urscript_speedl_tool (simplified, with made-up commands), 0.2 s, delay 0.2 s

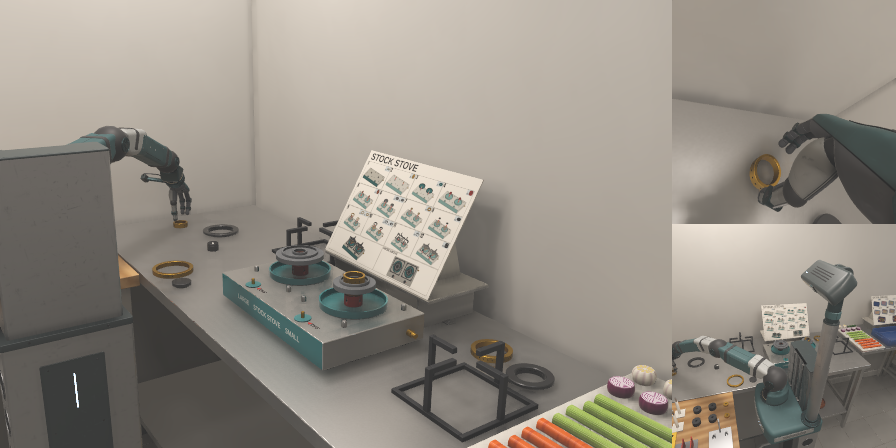R -529 649 2259, 0 100 0, 20 0 98, 63, tips 15 8 124, 24 86 125, 7 86 125. Base. Camera 695, 0 29 96, 100 -1 0

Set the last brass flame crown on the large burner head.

speedl(in_tool([0.000, 0.001, 0.052, 0.00, 0.00, 0.00]), a=5)
rq_move(115)
set_thumb([0.000, 0.000, 0.000])
set_index([0.000, 0.000, 0.000])
set_middle([0.000, 0.000, 0.000])
set_base([0.000, 0.000, 0.00])
